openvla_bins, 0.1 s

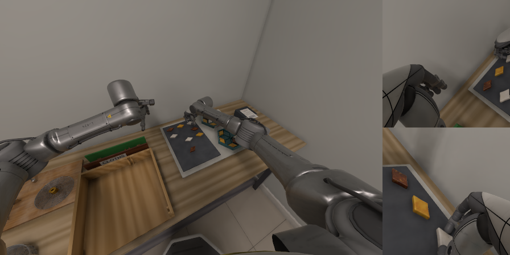R -10 -34 941, 0 72 69, -75 -46 47, 12, tips 16 30 123, 18 70 125, 7 47 80, -11 44 71. L -230 -38 643, 0 72 69, 18 68 -71, 104, tips 9 10 133, 25 -112 135, 6 -113 135, -11 -113 131. Camera 657, 0 -72 -69

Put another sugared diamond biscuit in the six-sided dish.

128 126 126 128 128 128 0 128 128 128 128 128 128 128 128 126 128 128 127 128 128 128 128 128 128 255 128 128 128 128 128 128 128 128 128 128 128 128
